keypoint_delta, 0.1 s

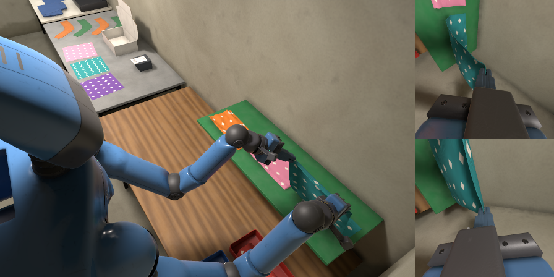R 419 760 458, 72 54 44, 46 -84 29, 2. L 300 761 655, 87 49 4, 46 -84 28, 2. Base. Camera 1348, 1 72 70, 100 -2 0

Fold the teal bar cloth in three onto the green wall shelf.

R487509492500499500496507498 L487510491497506499501499501 B500500500
